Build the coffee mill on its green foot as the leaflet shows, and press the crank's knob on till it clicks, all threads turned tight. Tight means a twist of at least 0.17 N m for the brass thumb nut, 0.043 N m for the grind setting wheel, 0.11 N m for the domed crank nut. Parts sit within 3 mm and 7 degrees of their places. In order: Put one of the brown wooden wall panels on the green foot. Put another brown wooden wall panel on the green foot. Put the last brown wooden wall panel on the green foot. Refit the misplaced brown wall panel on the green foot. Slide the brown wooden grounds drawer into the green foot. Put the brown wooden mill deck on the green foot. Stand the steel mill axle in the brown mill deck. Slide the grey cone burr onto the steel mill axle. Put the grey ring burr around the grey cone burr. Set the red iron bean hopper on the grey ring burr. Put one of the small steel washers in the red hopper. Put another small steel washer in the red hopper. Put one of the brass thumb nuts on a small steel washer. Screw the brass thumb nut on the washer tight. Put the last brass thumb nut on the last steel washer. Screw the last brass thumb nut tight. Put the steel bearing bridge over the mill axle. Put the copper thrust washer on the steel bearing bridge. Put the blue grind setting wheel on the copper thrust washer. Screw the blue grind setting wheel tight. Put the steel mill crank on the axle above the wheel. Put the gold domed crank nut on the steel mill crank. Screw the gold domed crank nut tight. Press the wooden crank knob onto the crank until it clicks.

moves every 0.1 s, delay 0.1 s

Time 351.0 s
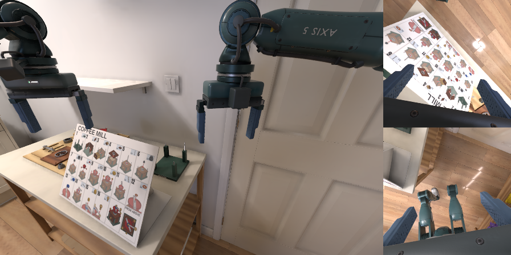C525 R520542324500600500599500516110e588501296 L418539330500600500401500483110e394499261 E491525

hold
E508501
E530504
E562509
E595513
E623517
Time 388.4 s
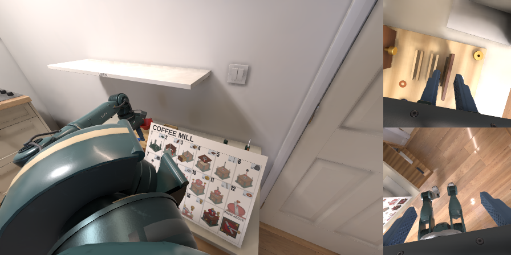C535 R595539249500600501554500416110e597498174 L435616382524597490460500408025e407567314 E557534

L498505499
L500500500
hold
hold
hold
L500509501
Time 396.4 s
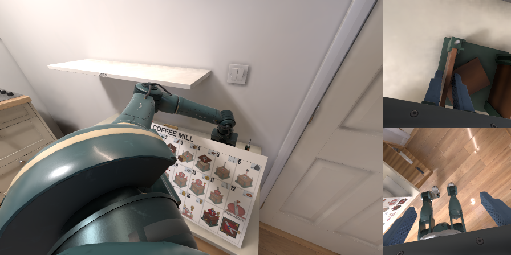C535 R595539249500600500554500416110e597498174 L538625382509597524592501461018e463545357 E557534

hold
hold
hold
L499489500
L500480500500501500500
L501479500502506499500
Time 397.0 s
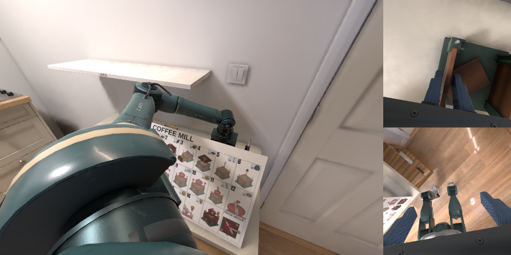C535 R595539249500600500554500416110e597498174 L537623382509597524592501461018e463545357 E557534

L502486499505512499500
L504491493504520500500
L508495486501526501540
L515495483498528503540
L521493484496529506540
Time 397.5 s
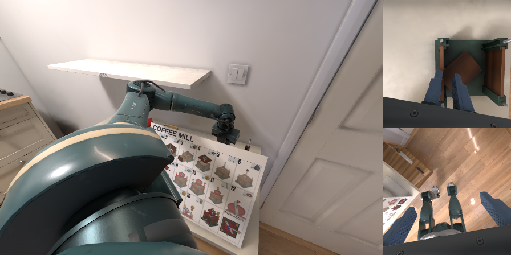C535 R595539249500600500554500416110e597498175 L540616379516596525578503437019e459544356 E557534

L523492490495529507540
L521494497494527508540
L514496502495522507532e525495501
L508498504497516504500
L503498504499509502500
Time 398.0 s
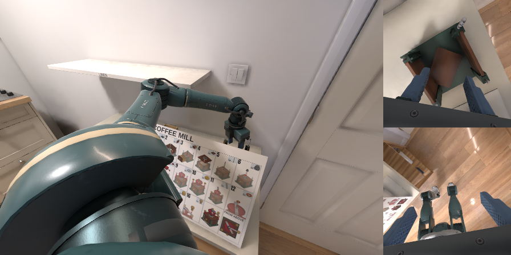C535 R595539249500600500554500416110e597498175 L550613375512599508538502408064e471542358 E557534

hold
hold
hold
L500508500499500500500
L499515500
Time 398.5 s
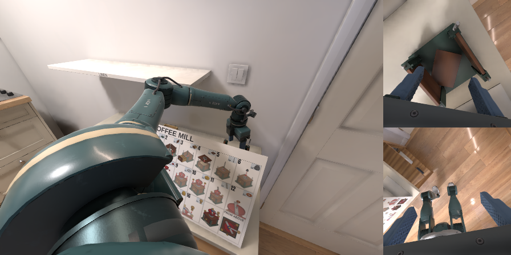C535 R595539249500600501554500416110e597498175 L551612376511599506531502405078e473542358 E557534

L499517500499500500500
L500516500
L500518500
L500522500
L500525500
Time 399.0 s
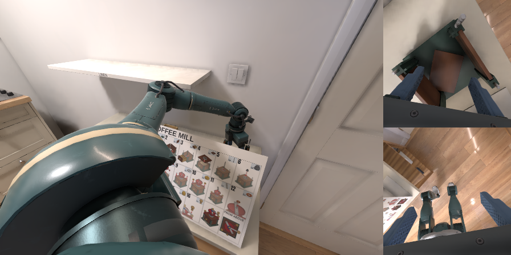C535 R595539249500600501554500416110e597498175 L550621376511599504531501405078e475545358 E557534

L500526500
L500524500
L500521500
L500517500
L500511500
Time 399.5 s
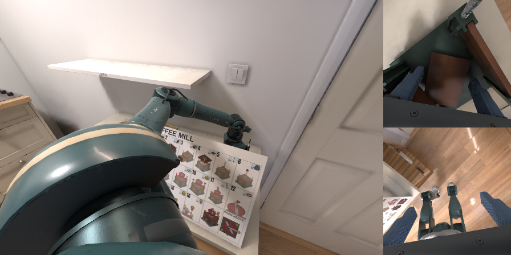C535 R595539249500600501554500416110e597498175 L550634376510599504530501405078e478550357 E557534

L500505500
hold
hold
L500501500500500500460
L500501500500500500460
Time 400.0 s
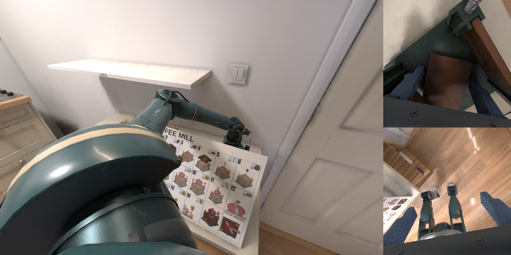C535 R595539249500600501554500416110e597498175 L550637376511599504531501405078e478551357 E557534

L500501500500500500460
L500501499500500500460
L500501499500500500490
L500501500500500500490
L500501500500500500490
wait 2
